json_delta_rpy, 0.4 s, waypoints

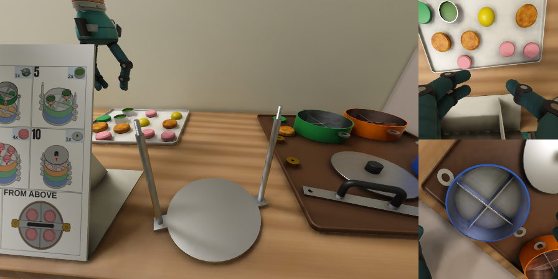R 641 -336 106, 8 -4 -100, 31 95 -1, 126, tips 0 -93 134, 12 91 135, -12 91 135. L 492 444 168, 0 0 -100, 21 -98 0, 48, tips 0 33 145, 12 -32 146, -12 -32 146. Base. Head 24 30. Camera 190 37 260, 79 35 -50, 41 -91 0

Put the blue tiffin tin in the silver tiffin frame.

{"right": {"position": {"x": 0.2, "y": -0.3, "z": -0.5}, "thumb": {"thumb_x": 0.0, "thumb_y": -0.3, "thumb_z": -0.2}, "index": {"index_x": 0.0, "index_y": 0.2, "index_z": -0.1}, "middle": {"middle_x": 0.0, "middle_y": 0.2, "middle_z": -0.1}}, "left": {"position": {"x": 38.3, "y": 64.3, "z": -73.9}, "rotation": {"roll": 0.2, "pitch": -0.6, "yaw": 3.1}, "grip": 0.44, "thumb": {"thumb_x": 0.0, "thumb_y": 4.2, "thumb_z": 0.5}, "index": {"index_x": 0.0, "index_y": -4.4, "index_z": 0.5}, "middle": {"middle_x": 0.0, "middle_y": -4.4, "middle_z": 0.6}}, "base": {"forward": -0.1, "left": 0.1, "turn_left": 0.0}, "head": {"pan": -0.1, "tilt": -0.1}}
